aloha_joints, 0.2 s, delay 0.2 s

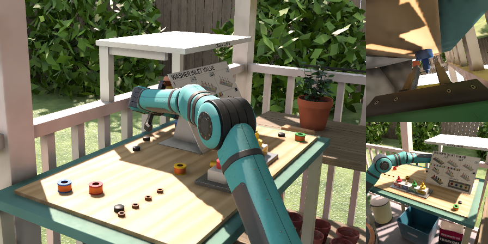R joints 4 40 61 -68 64 91, 1093 -260 54, 30 -86 -42, 94 33 0, 40. Base. Camera -384 609 517, 83 -49 -27, -51 -86 2
[0.072, 0.698, 1.065, -1.180, 1.121, 1.588, 0.36, 0.000, 0.000, 0.000]

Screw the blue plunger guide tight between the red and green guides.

[0.072, 0.699, 1.063, -1.177, 1.122, 1.585, 0.08, 0.000, 0.000, 0.000]
